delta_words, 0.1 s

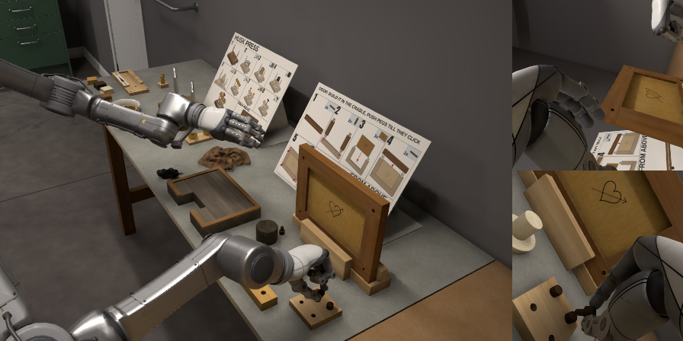R 128 716 690, 44 90 -2, 57 -27 77, 2, tips 16 37 134, 17 64 135, 7 48 70, -11 46 62. L -10 586 1063, 87 49 -5, -30 59 75, 54, tips 13 -16 134, 25 -86 135, 6 -86 135, -11 -87 131. Base. Camera 791, 0 53 85, 100 0 0

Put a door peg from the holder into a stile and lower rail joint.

R right 6 up 1 away 6 tipaway 9 cw 10 tipleft 4 close 2t501513496i502489496m500500499r500501499 L right 0 open 1t500500500i500500500m500500500r500500500 B500500500
